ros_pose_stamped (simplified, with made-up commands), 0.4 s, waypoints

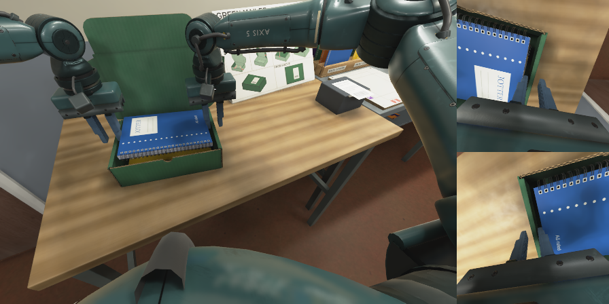R 520 -83 80, -2 -2 -100, -1 100 -2, 22. L 512 169 92, -2 0 -100, -2 100 0, 22. Base. Head -14 46. Camera 108 -19 397, 67 -17 -72, -24 -97 0
right_pose: {position: {x: 0.5202, y: -0.0825, z: 0.0800}, orientation: {x: 0.003, y: -1.000, z: 0.010, w: 0.009}}
right_gripper: {position: 0.0219}
left_pose: {position: {x: 0.5119, y: 0.1688, z: 0.0918}, orientation: {x: 0.011, y: -1.000, z: -0.002, w: 0.009}}
left_gripper: {position: 0.0222}
base: {forward: 0.0000, left: 0.0000, turn_left: 0.000}
head: {pan: -0.245, tilt: 0.806}

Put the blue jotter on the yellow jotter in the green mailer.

right_pose: {position: {x: 0.5204, y: -0.0880, z: 0.0683}, orientation: {x: 0.004, y: -1.000, z: 0.003, w: 0.006}}
right_gripper: {position: 0.0236}
left_pose: {position: {x: 0.5126, y: 0.1552, z: 0.0787}, orientation: {x: 0.009, y: -1.000, z: 0.005, w: 0.006}}
left_gripper: {position: 0.0239}
head: {pan: -0.243, tilt: 0.803}
